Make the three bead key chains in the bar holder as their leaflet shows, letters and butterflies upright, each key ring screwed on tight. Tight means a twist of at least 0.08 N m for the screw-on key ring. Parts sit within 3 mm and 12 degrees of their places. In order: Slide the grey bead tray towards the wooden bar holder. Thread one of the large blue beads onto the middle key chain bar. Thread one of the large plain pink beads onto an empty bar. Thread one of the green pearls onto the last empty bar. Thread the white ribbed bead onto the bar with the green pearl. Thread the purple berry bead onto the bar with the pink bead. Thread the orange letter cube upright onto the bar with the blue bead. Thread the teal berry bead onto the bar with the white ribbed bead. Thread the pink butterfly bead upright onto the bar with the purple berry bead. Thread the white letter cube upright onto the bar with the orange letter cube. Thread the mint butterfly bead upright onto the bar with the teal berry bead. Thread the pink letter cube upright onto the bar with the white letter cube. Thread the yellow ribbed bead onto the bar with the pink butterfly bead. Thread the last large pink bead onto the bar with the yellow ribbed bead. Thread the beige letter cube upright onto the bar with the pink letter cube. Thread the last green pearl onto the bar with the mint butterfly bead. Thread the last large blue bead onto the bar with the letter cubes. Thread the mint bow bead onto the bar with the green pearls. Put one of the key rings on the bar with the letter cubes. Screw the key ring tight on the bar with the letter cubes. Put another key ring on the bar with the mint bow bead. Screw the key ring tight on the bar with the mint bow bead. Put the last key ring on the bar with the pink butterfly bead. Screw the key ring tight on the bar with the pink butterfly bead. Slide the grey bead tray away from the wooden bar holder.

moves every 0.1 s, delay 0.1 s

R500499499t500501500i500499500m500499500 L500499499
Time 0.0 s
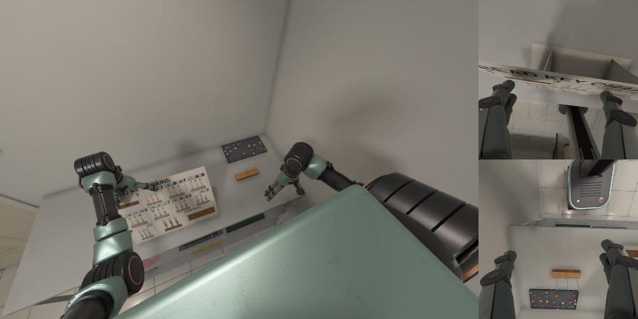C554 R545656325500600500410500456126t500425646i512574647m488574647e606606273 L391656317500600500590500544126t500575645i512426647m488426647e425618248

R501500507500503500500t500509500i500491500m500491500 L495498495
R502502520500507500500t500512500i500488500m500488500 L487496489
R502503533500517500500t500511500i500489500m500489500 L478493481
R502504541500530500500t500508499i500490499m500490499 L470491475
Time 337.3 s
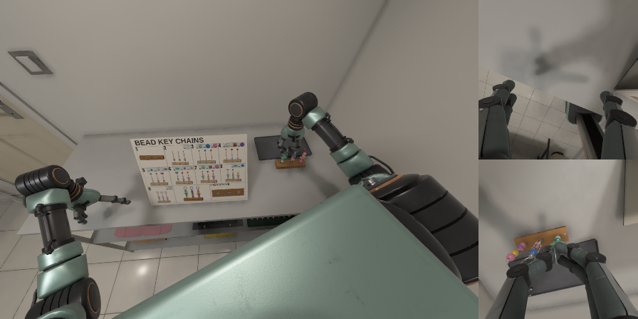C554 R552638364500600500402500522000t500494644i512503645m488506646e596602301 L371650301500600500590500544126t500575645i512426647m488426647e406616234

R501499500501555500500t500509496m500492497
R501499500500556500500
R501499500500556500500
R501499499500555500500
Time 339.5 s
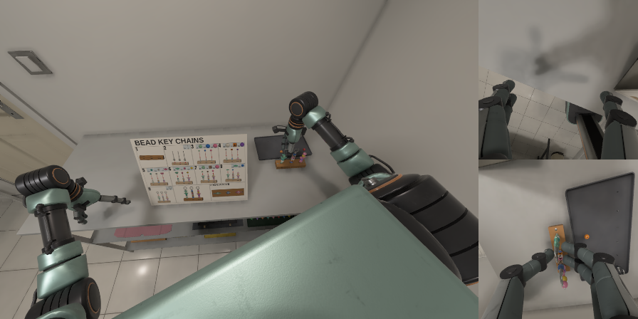C554 R552637364500600500503500600011t500485646i512513646m488514646e596601302 L371650301500600500590500544126t500575645i512426647m488426647e406616234

R499487497500455500500
R500490497500447500500
R501494497500444500500
R501498498500443500500
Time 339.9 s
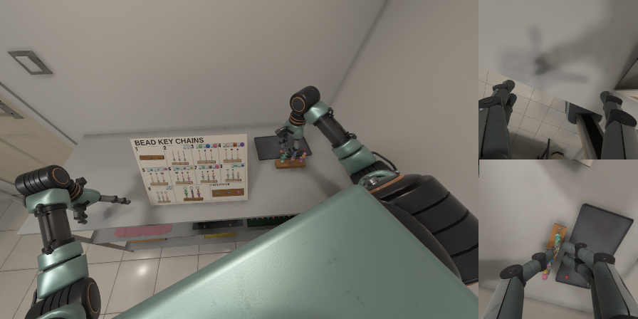C554 R552633364500600500446500584011t500485646i512514646m488514646e597599303 L371650301500600500590500544126t500575645i512426647m488426647e406616234

R500499498500444500500
R500499498500445500500
R501499498500444500500
R502499498500445500500
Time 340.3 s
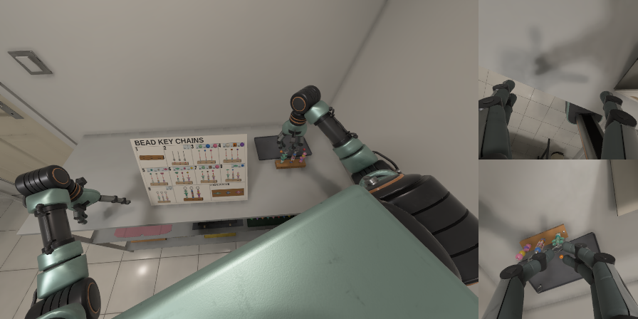C554 R552632363500600500401500515011t500485646i512514646m488514646e597599303 L371650301500600500590500544126t500575645i512426647m488426647e406616234

R501499499500445500500
R501499499500444500500
R501500499500444500500
R501503498500447500500
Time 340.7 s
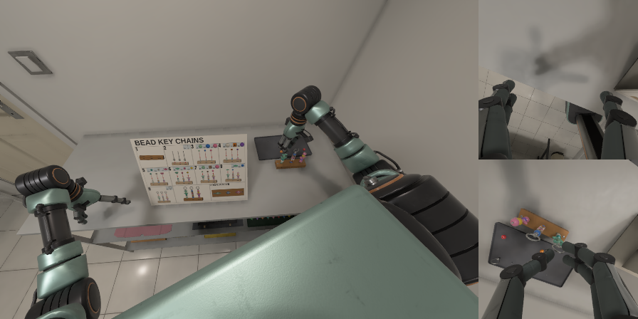C554 R552632363500600500423500436011t500485646i512514646m488514646e598598303 L371650301500600500590500544126t500575645i512426647m488426647e406616234

R501507498500450500500
R500510498500461500500
R500512499500476500500
R501509499500487500500
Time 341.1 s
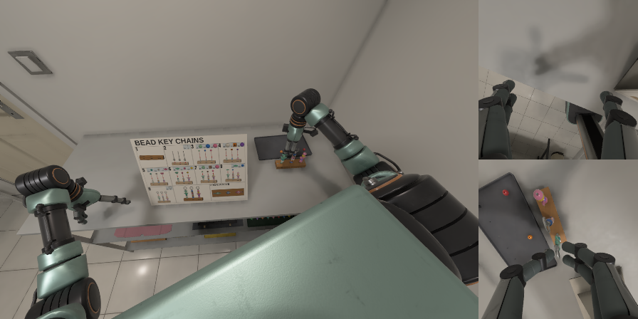C554 R553635363500600500483500401011t500485646i512514646m488514646e598599302 L371650301500600500590500544126t500575645i512426647m488426647e406616234

hold
hold
R500499498
hold
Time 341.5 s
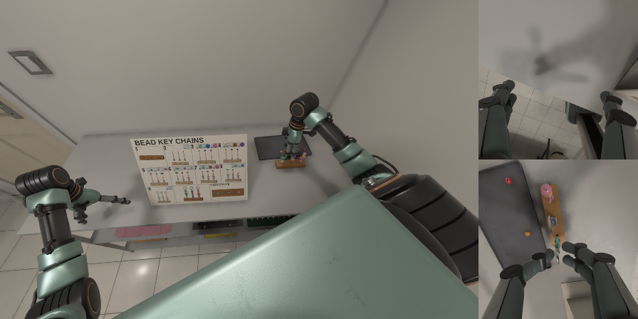C554 R553638363500600500495500400011t500485646i512514646m488514646e598600301 L371650301500600500590500544126t500575645i512426647m488426647e406616234

R500499499
Rt500505500i500496500m500495500
hold
Rt500505500
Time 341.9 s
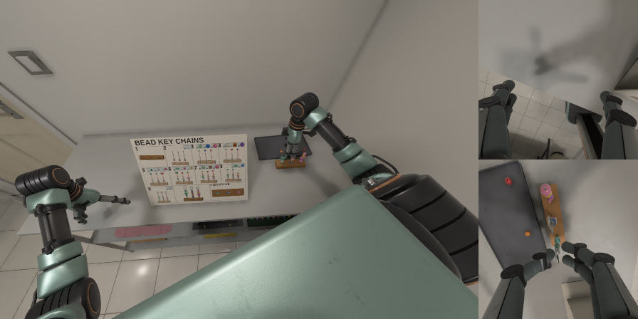C554 R553638363500600500495500400008t500487646i512512646m488512647e598601301 L371650301500600500590500544126t500575645i512426647m488426647e406616234

Rt500505500i500496500m500495500
Rt500505500i500496500m500495500
Ri500496500m500495500
Rt500500499i500496501m500500499
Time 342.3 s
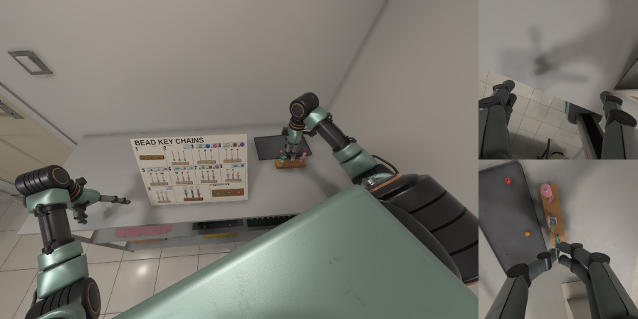C554 R553638363500600500495500400000t500493646i512508646m488508647e598601301 L371650301500600500590500544126t500575645i512426647m488426647e406616234

Rt500505498i500498499m500496498
Rt500509496i500496498m500493497
Rt500512494i500494496m500491496
R500499499500503500500
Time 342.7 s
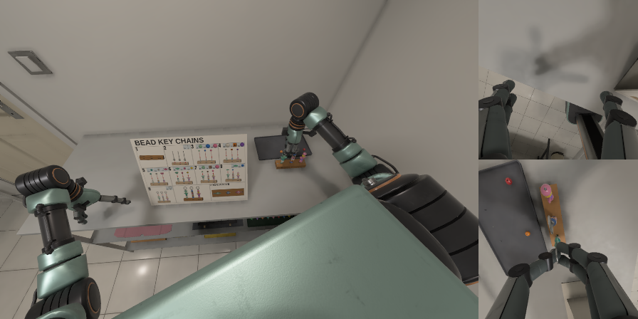C554 R553638363500600500495500400000t500495645i512505646m488506646e598601301 L371650301500600500590500544126t500575645i512426647m488426647e406616234

R500499499500515500500t500510495i500493497m500490496
R499499498500529500500t500508496i500495498m500491497
R499499498500541500500t500506497i500497498m500493497
R499499499500551500500i500497499
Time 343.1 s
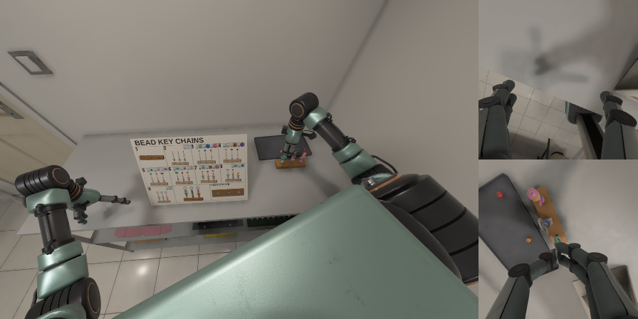C554 R552638363500600500465500406000t500496645i512505646m488506647e597601301 L371650301500600500590500544126t500575645i512426647m488426647e406616234

R499499500500555500500t500507497
R500499500500556500500m500493497
R500499500500555500500t500509496i500495498m500492497
R500499500500555499500t500510495i500494497m500491496
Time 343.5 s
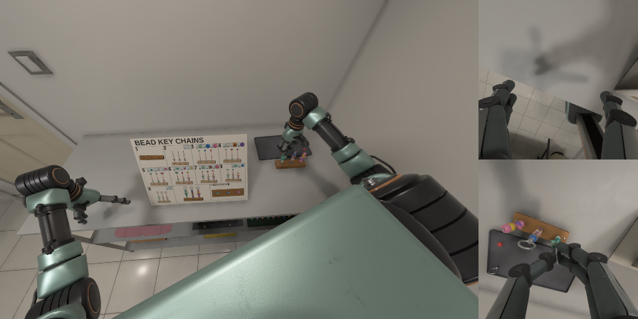C554 R552638363500600500408500462000t500496645i512505646m488506646e597601301 L371650301500600500590500544126t500575645i512426647m488426647e406616234

R499499500500555499500m500490496
R499499500501555500500i500494497
R500499500501556500500m500490495
R501499500500555500500
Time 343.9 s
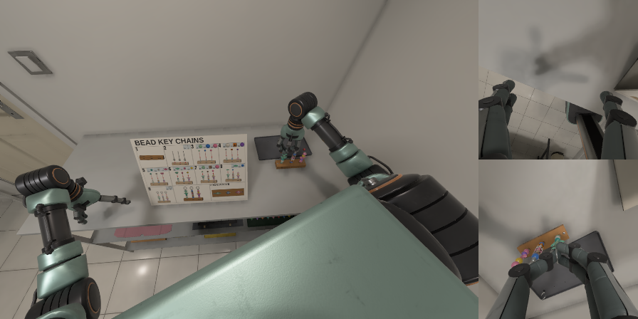C554 R552638364501600500409501542000t500496645i512505645m488506647e596602302 L371650301500600500590500544126t500575645i512426647m488426647e406616234

R501499500500556500500
R501499500501555500500
R502499500501555500500
R502499499501551500500
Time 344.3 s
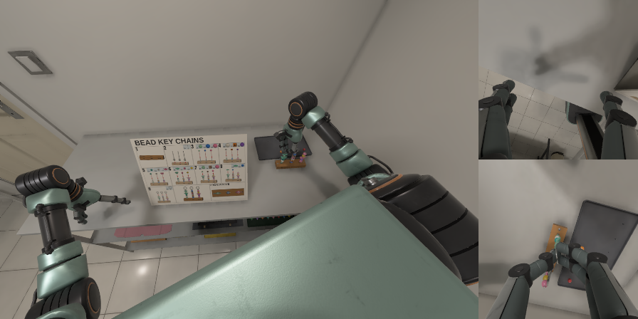C554 R552638364500600500470500595000t500496645i512505645m488506646e596602302 L371650301500600500590500544126t500575645i512426647m488426647e406616234

R501499499500530500500
Rt500509496i500496499m500491496
Rt500507497i500498500m500492497
Ri500498499
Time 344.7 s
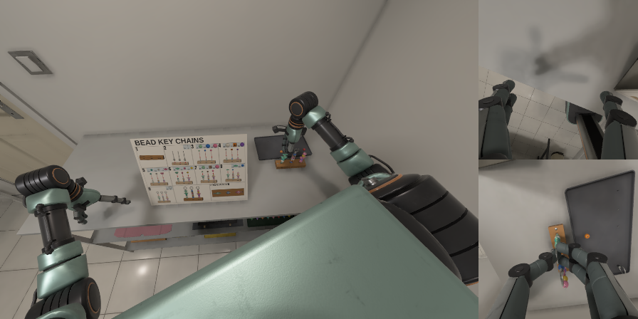C554 R553638364500600499507501600000t500496645i512505646m488506646e596602302 L371650301500600500590500544126t500575645i512426647m488426647e406616234

Rt500505498i500498499m500495498
Rt500501499i500499499m500498499
Rt500499500i500501500m500501500
Rt500498500i500502500m500502500
Rt500496500i500504500m500504500
Rt500494500i500505500m500505500
Rt500492500i500506500m500506500
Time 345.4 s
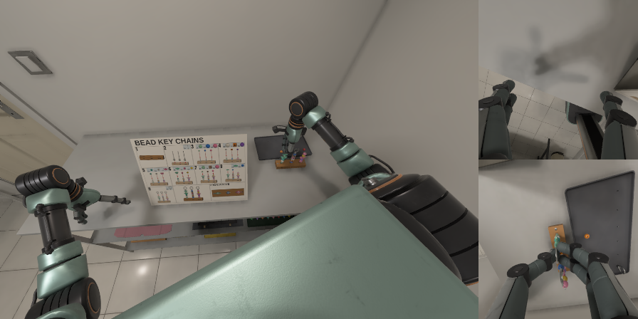C554 R553638364500600499507501600000t500493645i512507646m488508647e596601302 L371650301500600500590500544126t500575645i512426647m488426647e406616234

Ri500505501
hold
hold
R500497499501498500500i500501500
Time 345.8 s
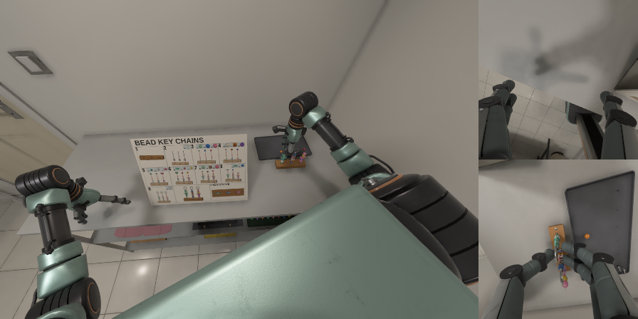C554 R553638364500600499507501600010t500486645i512513646m488513647e596602302 L371650301500600500590500544126t500575645i512426647m488426647e406616234

R499492499501490500500
R498487498500478500500
R498486497500462500500
R500488497500450500500
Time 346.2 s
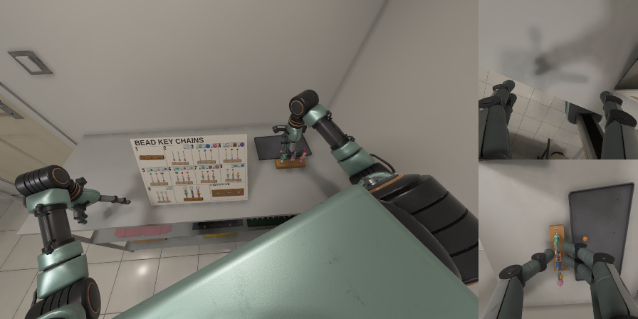C554 R552635364500600500490500600011t500485645i512514646m488514647e596601303 L371650301500600500590500544126t500575645i512426647m488426647e406616234

R501493497500446500500
R501497498499444500500
R501499498500445500500
R500499498500445500500
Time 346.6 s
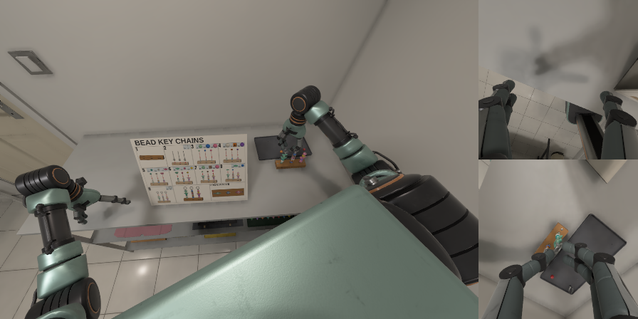C554 R552632364500600500422500563011t500485645i512514646m488514647e597599303 L371650301500600500590500544126t500575645i512426647m488426647e406616234

R501499498500444500500
R501499499500443500500
R501499499500444500500
R501499499500444500500
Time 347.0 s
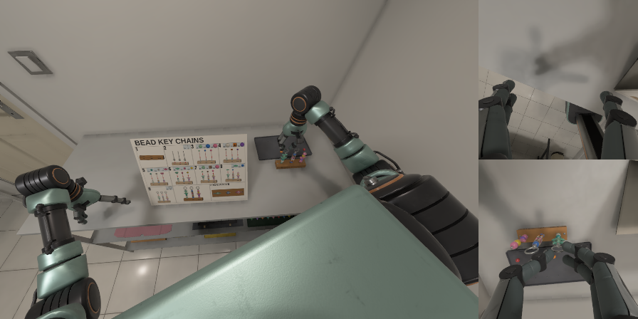C554 R552632364500600500401500484011t500485645i512514646m488514647e598599303 L371650301500600500590500544126t500575645i512426647m488426647e406616234

R501499499500445500500
R501501498500444500500
R501505498500448500500
R501508498500455500500
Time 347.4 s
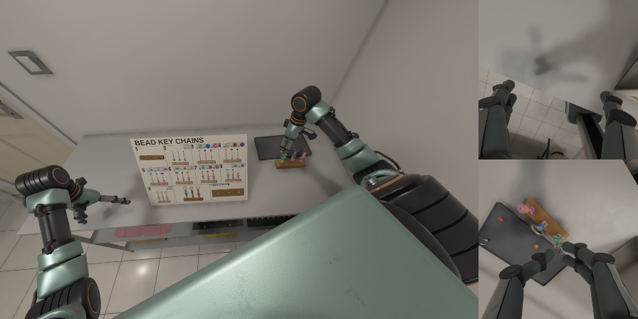C554 R553633363500600500446500416011t500485645i512514646m488514647e598598303 L371650301500600500590500544126t500575645i512426647m488426647e406616234

R500511498500467500500
R500511499500481500500
R500507499500492500500
hold
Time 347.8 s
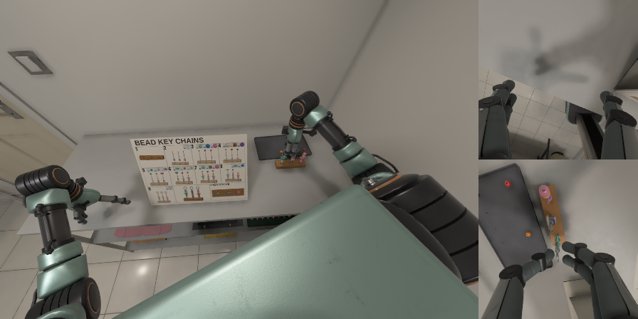C554 R553637363500600500493500400011t500485645i512514646m488514647e597601301 L371650301500600500590500544126t500575645i512426647m488426647e406616234

hold
Rm500499500
Rt500504500i500495500m500495500
hold
Rm500495500
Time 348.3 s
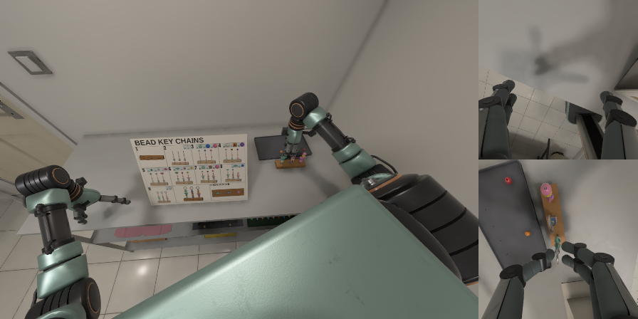C554 R553638363500600500495500400007t500487645i512512647m488511647e597601301 L371650301500600500590500544126t500575645i512426647m488426647e406616234

Rt500504501i500495500m500495500
Rt500504501i500495500m500495500
Rt500504500i500495500
R500499499500508500500t500503499i500498499m500497499
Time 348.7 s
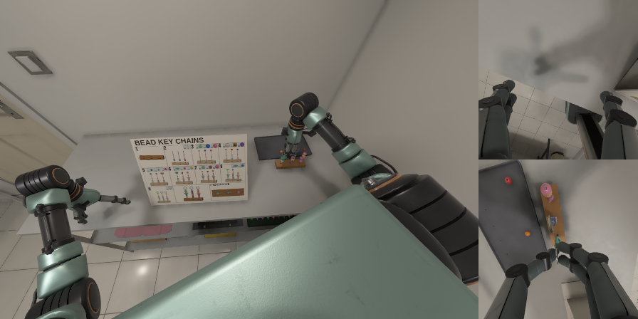C554 R553638363500600500495500400000t500491646i512506647m488506647e597601301 L371650301500600500590500544126t500575645i512426647m488426647e406616234

R500499499500522500500t500506496i500496497m500494497
R500499499501536500500t500510494i500493496m500491495
R499499499501547500500t500510495
R499498499500553500500t500507497i500496499m500493497
